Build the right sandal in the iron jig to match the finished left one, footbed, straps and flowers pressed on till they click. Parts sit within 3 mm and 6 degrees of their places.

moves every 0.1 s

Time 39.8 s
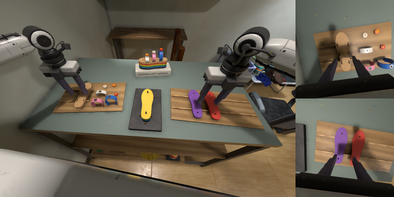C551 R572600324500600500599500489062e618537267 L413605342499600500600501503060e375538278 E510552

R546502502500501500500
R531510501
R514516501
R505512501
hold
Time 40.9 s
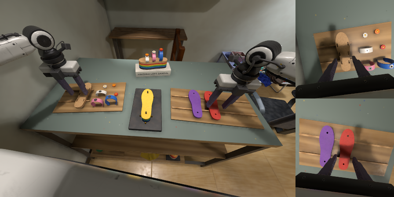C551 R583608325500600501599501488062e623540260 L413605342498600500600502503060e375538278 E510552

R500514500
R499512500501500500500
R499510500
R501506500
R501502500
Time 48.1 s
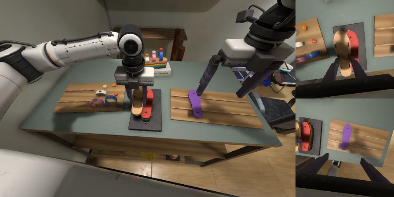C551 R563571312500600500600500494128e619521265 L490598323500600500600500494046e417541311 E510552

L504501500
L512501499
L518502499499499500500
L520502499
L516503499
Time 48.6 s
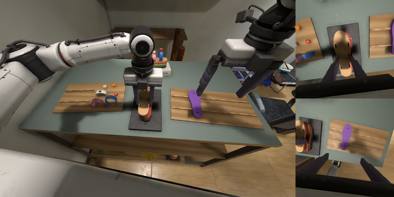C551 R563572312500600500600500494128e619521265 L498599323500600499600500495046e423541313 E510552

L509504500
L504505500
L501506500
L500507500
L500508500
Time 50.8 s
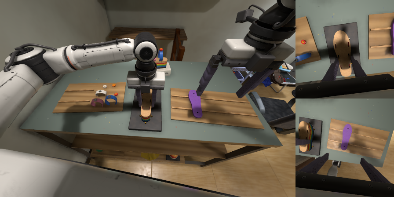C551 R563571312500600500600500494128e619521265 L500603323500600499600500495046e425543313 E510552

hold
hold
hold
hold
L500498500
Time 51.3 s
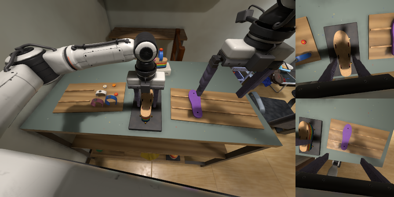C551 R563572312500600500600500494128e619521265 L500603323500600499600500495061e425543313 E510552

L499487500e500490501
L496476502500499500515
L481477508
L465485514500499501500
L454493518500498501500
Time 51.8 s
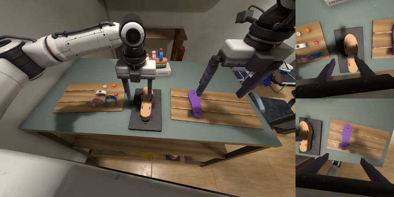C551 R563572312500600500600500494128e619522265 L489593328500600500600500497076e419539312 E510552

L450498519500498500500
L449500520500498500500
L449500520500498501500e465497482
L449500520501498501500e469495482
L450500520501498501500
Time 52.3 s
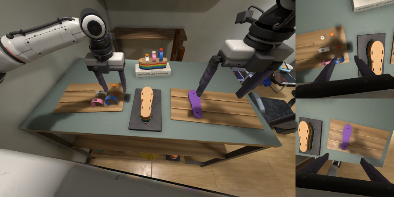C551 R563572312500600500600500494128e619521265 L460593339500600500600500500076e398537302 E510552

L450500520500498500500
L450500520500498500500
L456508517501498501500
L466516514
L480521509
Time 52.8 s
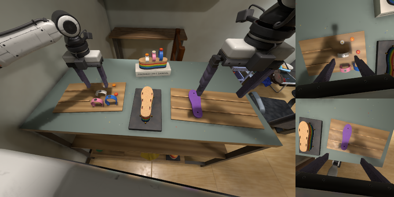C551 R563571312500600500600500494128e619521265 L437597348500600501600500503076e387538293 E510552

L493522503
L499514501
hold
L500500500500499500500
hold
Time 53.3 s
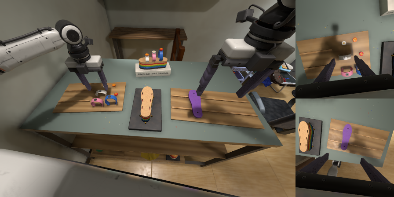C551 R563571312500600500600500494128e619521265 L436602348499600501600500504076e386541293 E510552

L501501500
L501509500
L500517501e500501500
L500518501499500499500e500501500
L500515501e501505500
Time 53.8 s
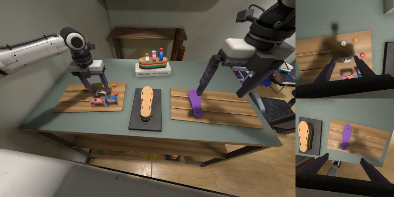C551 R563571312500600500600500494128e619521265 L437609349500600500600500504076e386541293 E510552

L500514500
L500511500
L500506500
L500502500
hold
L500500500500500500460
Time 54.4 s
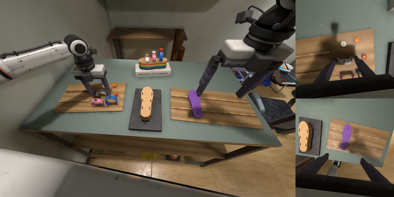C551 R563572312500600500600500494128e619522265 L437613349500600500600500504076e387544292 E510552

L500500500500500500460
L500500500500500500460
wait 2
L500500500500500500460
L500500500500500500490
L500500500500500500490
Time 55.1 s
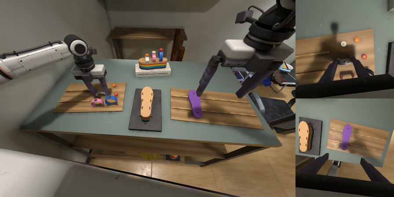C551 R563572312500600500600500494128e619522265 L437613349500600500600500504057e387544292 E510552

L500493500500500500490
L500480500
L504469499
L509465498
L521469497500501501500
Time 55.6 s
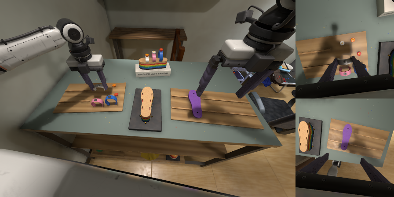C551 R563572312500600500600500494128e619522265 L440600348500600500600500504057e387540293 E510552

L537480494500502501500
L548489492500502500500e525495521
L552495492499502500500e528497521
L552498492499502499500e530499520
L552499492500502499500
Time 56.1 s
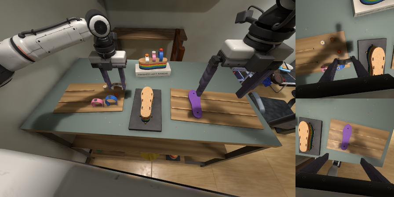C551 R563572312500600500600500494128e619522265 L466595344500600500600500500057e401538304 E510552

L553498491501502500500
L553498491500502500500
L551498492500502499500
L549498492500502499500
L541500493500502499500
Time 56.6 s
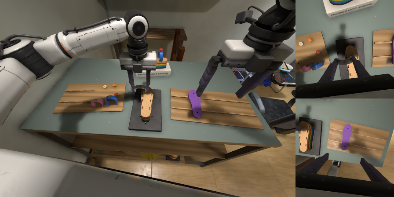C551 R563572312500600500600500494128e619522265 L495594339500600499600500496057e423539313 E510552

L528504496e521500504
L515506498e511499502
hold
hold
hold
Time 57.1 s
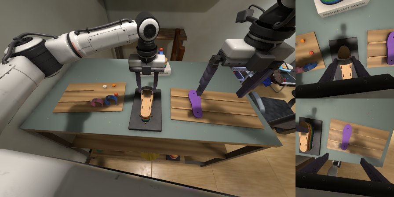C551 R563571312500600500600500494128e619521265 L500595338500600500600500496057e430538314 E510552

L500503499501501500500
L500505499
L499506500500501500500
L499507500
L500509500
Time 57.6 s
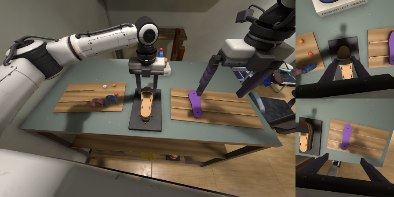C551 R563571312500600500600500494128e619521265 L500598338500600500600500494057e429539314 E510552

L500510500
L500510500
L500514500
L500515500
L500513500
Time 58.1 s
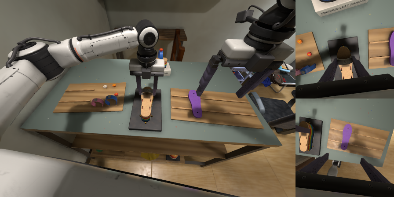C551 R563571312500600501600500494128e619522265 L500600339500600501600500494057e429541315 E510552

L500509500
L500503500
L500499500
L500496500
hold
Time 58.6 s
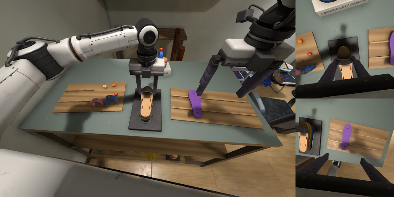C551 R563571312500600500600500494128e619521265 L500598338500600500600500494057e429540314 E510552

L500497500
hold
hold
L500501499
L500503499500500500516
hold
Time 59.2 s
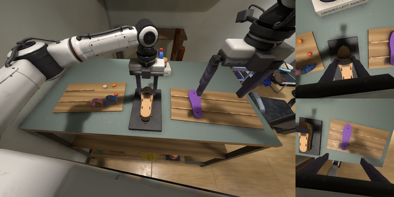C551 R563571312500600500600500494128e619521265 L500599338500600501600500494057e429540314 E510552

hold
hold
hold
hold
L500498500
L500486500
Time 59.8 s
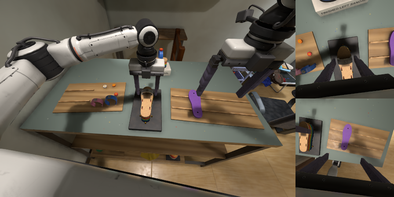C551 R563571312500600500600500494128e619521265 L500599338500600500600500494073e429540314 E510552

L497474500500499500491
L483471498500498500500
L466476497500497500500
L453487495500495500500e457494489
L445496494499494501500e451496484
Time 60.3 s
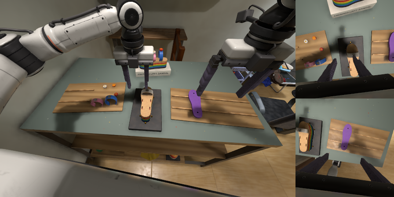C551 R563571312500600500600500494128e619521265 L490587337501600501600499498064e417535312 E510552

L443500494499494501500
L443502494499494501500
L447506494499494501500
L455511495499495500500
L473519497499497500500
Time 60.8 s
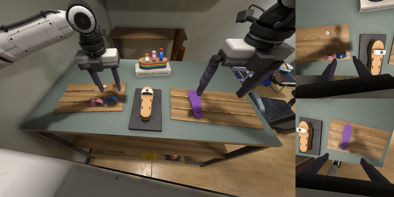C551 R563571312500600500600500494128e619521265 L460588334500600501600500510064e392537298 E510552

L489523499
L498515500
L500505500500500501500
hold
hold
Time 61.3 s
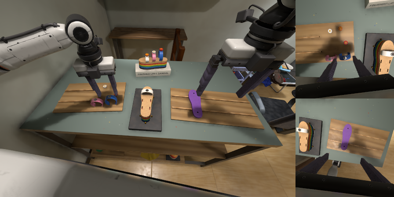C551 R563571312500600500600500494128e619521265 L455595333500600500599500511064e390539296 E510552

L501508501500500500497
L501517501
L500520501
L500518501
L500514501
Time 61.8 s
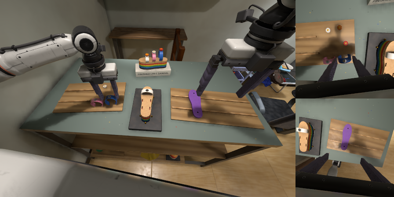C551 R563571312500600500600500494128e619521265 L455603334500600500599500511061e390542296 E510552

L500512500
L500511500
L500510500501500500460
L500506500501500500460
L500505500500500500490
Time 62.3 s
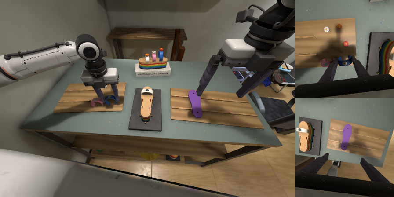C551 R563571312500600501600500494128e619521265 L455607334500600501599500511056e390544296 E510552

L500505500499500500490
L500502500500500500490
L500490500e499494500
L502475499e500486502
L509464497
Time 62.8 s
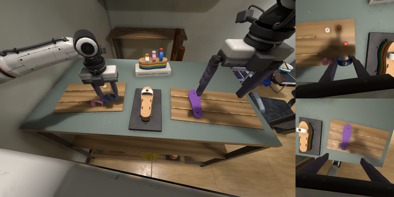C551 R563572312500600500600500494128e619521264 L455604334500600501599500511056e390541296 E510552

L519464493499502500500
L534475488499504500500
L547487483499505500500
L553494481500506500500
L555496481500507500500
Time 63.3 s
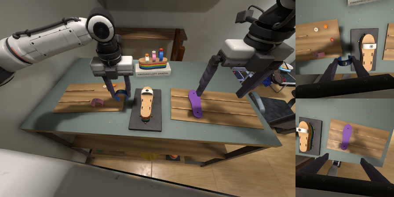C551 R563572312500600500600500494128e619522265 L475591326499600501600501504056e405538306 E510552

L553497481500506499500
L550498482500505499500e543495515
L538502486500504499500
L524505491500503499500
L511505496
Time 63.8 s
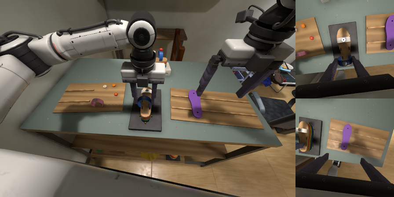C551 R563572312500600500600500494128e619521265 L498591318499600501600501495056e425537314 E510552

L503502499
hold
hold
L499495500
L499491499499501500500
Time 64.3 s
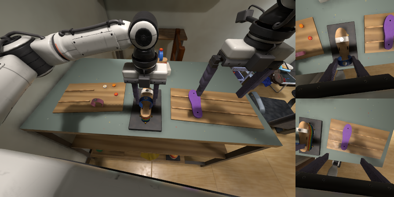C551 R563572312500600500600500494128e619521265 L499590318500600500600500494056e425537314 E510552

L500495499
L500502500
L500504500500500501500
hold
L500500500
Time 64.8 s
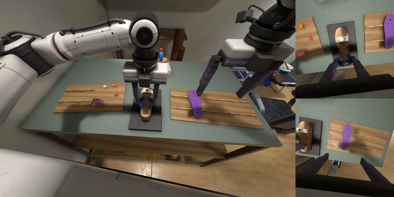C551 R563572312500600500600500494128e619521265 L499590317499600500600501493056e426537314 E510552

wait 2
L499502500
L499504500
L500506500501500499500
L500507500
L500508500500500500500
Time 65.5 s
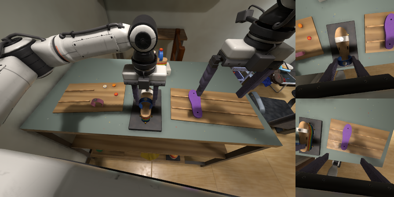C551 R563572312500600500600500494128e619521265 L499592317500600501600500494056e425538313 E510552

L500509500
L500511500
L500513500
L500514500
L499512500
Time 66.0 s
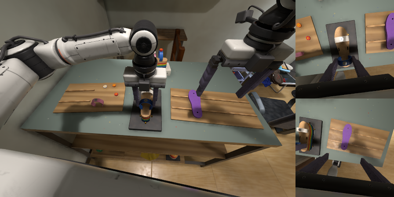C551 R563572312500600501600500494128e619522265 L499594318500600501600500494056e425539314 E510552

L499508500
L499503500
L499499500
L499496500
L500495500
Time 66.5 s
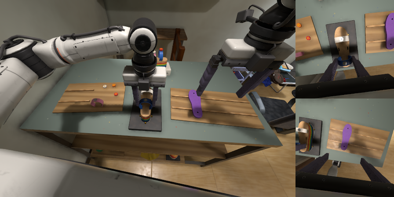C551 R563571312500600500600500494128e619521264 L499593317501600500600499494056e425539313 E510552

hold
hold
hold
L499501500
L499503500500500500516
hold
